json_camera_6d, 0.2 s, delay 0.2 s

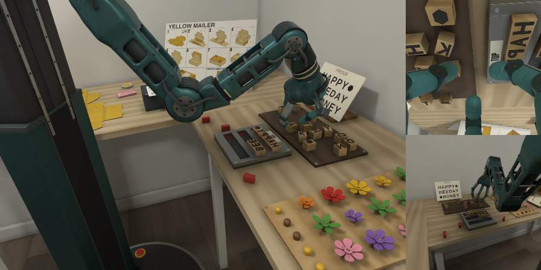R 247 -49 800, -2 60 80, -95 -25 16, 39, tips 0 -27 152, 24 14 153, -24 14 152. Base. Camera 1317, -9 -87 -49
{"arm": {"position": [0.247, -0.049, 0.800], "rotation": [-0.298, 0.759, -0.579, -0.954, -0.250, 0.164], "gripper": 0.039, "thumb": [0.000, -0.027, 0.152], "index": [0.024, 0.014, 0.153], "middle": [-0.024, 0.014, 0.152]}, "base": [0.000, 0.000, 0.000]}

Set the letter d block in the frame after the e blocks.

{"arm": {"position": [0.346, -0.053, 0.791], "rotation": [-0.336, 0.755, -0.563, -0.942, -0.264, 0.208], "gripper": 0.039, "thumb": [0.000, -0.027, 0.152], "index": [0.024, 0.014, 0.153], "middle": [-0.024, 0.014, 0.152]}, "base": [0.000, 0.000, 0.000]}
